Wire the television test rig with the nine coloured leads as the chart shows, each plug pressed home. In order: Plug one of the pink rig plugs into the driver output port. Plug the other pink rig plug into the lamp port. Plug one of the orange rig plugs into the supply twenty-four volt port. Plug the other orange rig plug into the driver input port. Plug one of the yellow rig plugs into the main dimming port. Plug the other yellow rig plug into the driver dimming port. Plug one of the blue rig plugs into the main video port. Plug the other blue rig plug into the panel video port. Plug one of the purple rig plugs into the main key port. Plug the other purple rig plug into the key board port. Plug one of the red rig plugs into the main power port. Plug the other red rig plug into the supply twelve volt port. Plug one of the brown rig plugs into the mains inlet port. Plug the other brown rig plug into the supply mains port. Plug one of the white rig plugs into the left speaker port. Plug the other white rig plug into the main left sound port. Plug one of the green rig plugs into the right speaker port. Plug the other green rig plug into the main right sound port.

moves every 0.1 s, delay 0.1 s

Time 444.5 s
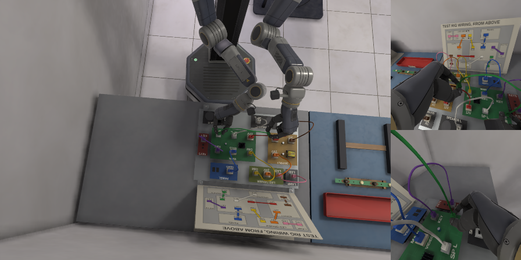C576 R528786320489576435401494510002t515534624i516558626m507545563r490543556l478542551e518748415 L572748310458589481458500591003t515467624i516442626m506455563r490457556l478458551e571743410

hold
hold
R499501502500499500500
R498504502500498500500
R498504502
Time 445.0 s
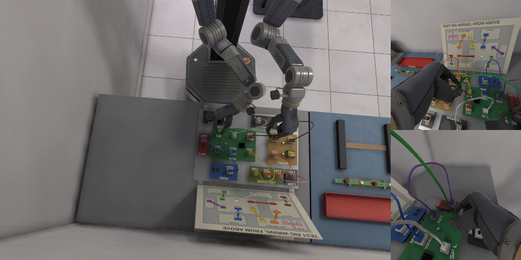C576 R528787321490576435401494509002t515534624i516558626m507545563r490543556l478542551e518748416 L572748310459589481458500591003t515467624i516442626m506455563r490457556l478458551e571743410

R499503501
R501502500
R503501500
R503500501
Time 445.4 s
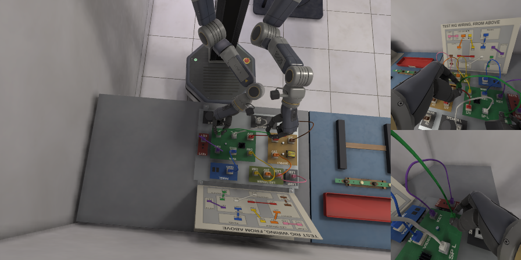C576 R528789320490576435401494508002t515534624i516558626m507545563r490543556l478542551e517748416 L572748310459589481458500591003t515467624i516442626m506455563r490457556l478458551e571743410

R502501502
R499501502
R496501501 L499500501
R497501501
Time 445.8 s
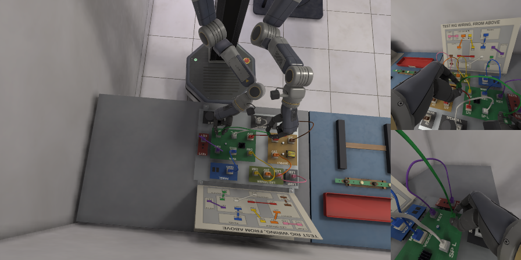C576 R528789321490576435401494508002t516534624i516558626m507545563r490543556l478542551e518748416 L572747310458589481458500591003t515467624i516442626m506455563r490457556l478458551e571743410

R499501501t500511496i502489496
Rt499513496i502487496
Rt500515495i503485494 L500499501
R500500501t500516494i503483493
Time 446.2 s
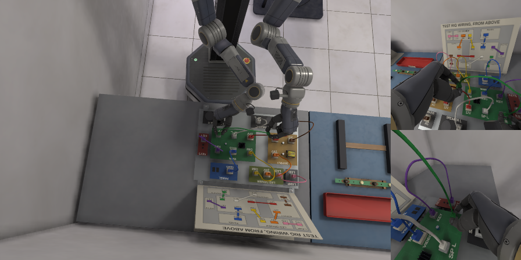C576 R528789321490576435401494508002t516534624i516558626m507545563r490543556l478542551e518748416 L572748310459589481458500591003t515467624i516442626m506455563r490457556l478458551e571743410

Rt500518493i503481492
Rt501523491i503477490
R499500501504500500500t502526489i505474488
R500500500508500500500
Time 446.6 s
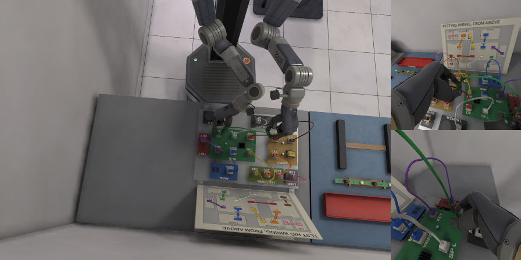C576 R528789321490576436401494508001t515535624i518557626m507545563r490543556l478542551e518748416 L572748310459589481458500591003t515467624i516442626m506455563r490457556l478458551e571743410

R499501499510501500500t502523491i502476489
R499502500511501500500t503524491i504475489
R500502500511501500500t504527489i505472487
R500503500511500499500t504530487i506470485
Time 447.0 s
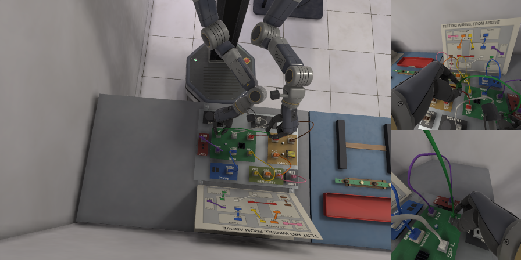C576 R528789320489585448401492508001t515535624i516558626m507545563r490543556l478542551e520745412 L572748310459589481458500591003t515467624i516442626m506455563r490457556l478458551e571743410

R499504501507500499500t503529487i506469484
hold
R500503503
hold
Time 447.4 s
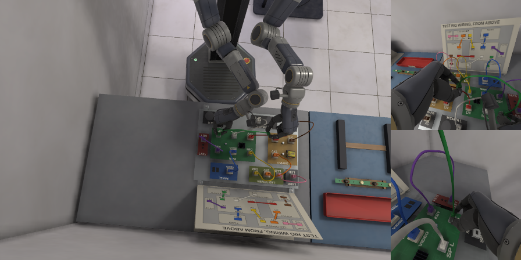C576 R528789320489588454401492508001t516535624i516558626m507545563r490543556l478542551e522742409 L572748310459589481458500591003t515467624i516442626m506455563r490457556l478458551e571743410

hold
R500504502
R500505502501501499500
R499506503
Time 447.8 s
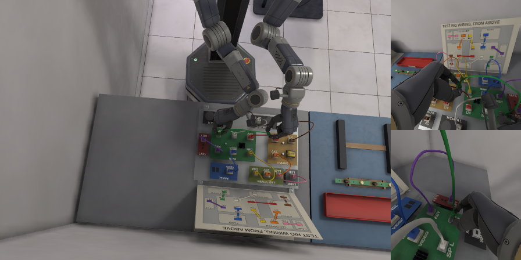C576 R528790320489588454401492508001t516536624i517558626m507545563r490543556l478542551e522742409 L572748310459589481458500591003t515467624i516442626m506455563r490457556l478458551e571743410

R499507503501501499500
R500508502
R500509502
R499510503
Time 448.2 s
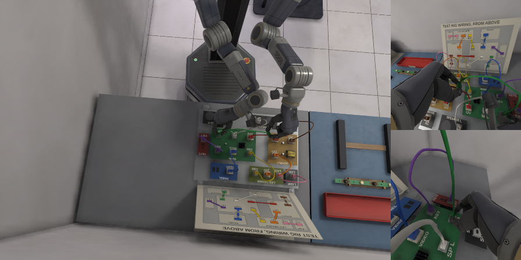C576 R528790320489588454401493509001t517536624i517558626m507545563r490543556l478542551e522741408 L572748310459589481458500591003t515467624i516442626m506455563r490457556l478458551e571743410

R499510503
R500507502
hold
hold
R500503502t501521491i504476489
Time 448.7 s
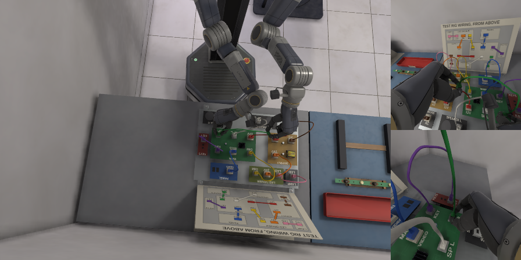C576 R528791320490588454401493509000t517536624i517558626m507545563r490543556l478542551e522741408 L572747311459589481458500591003t515467624i516442626m506455563r490457556l478458551e571743410

R500500501t500507498i501491498
R500500501t500499500i500501500
R500499502t501498500i501502500
R500496502t500497500i500503500
